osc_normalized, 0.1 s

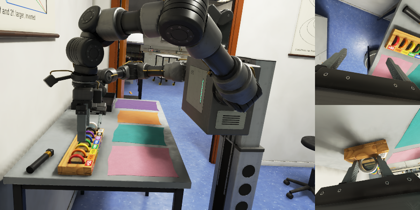R 566 -150 50, 7 70 -71, -100 9 0, 51. L 560 327 212, 0 0 -100, 0 -100 0, 110. Base. Camera 499 1008 464, -19 -95 -25, -98 18 9

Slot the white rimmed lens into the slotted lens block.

[0.000, 0.000, 0.000, 0.000, 0.000, 0.000, -0.32, 0.000, 0.000, 0.000, 0.000, 0.000, 0.000, -1.00, 0.000, 0.000, 0.000]
